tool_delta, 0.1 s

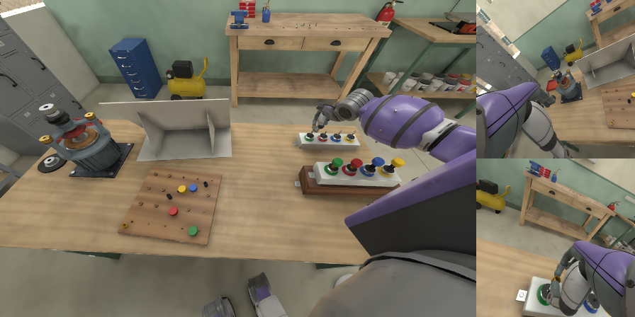R 323 465 515, -16 99 5, 30 0 95, 3, tips 18 33 106, 19 58 108, 6 45 64, -10 42 57. L -456 138 8, 0 100 0, 41 0 -91, 96, tips 15 12 123, 21 -106 124, 4 -106 125, -12 -107 122. Base. Head -24 53. Camera 567, 0 80 60, 100 0 0

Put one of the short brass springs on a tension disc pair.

R496502510500499500497t500502499i501496498m500500500r500500500 L500500500 B500500500 E499500
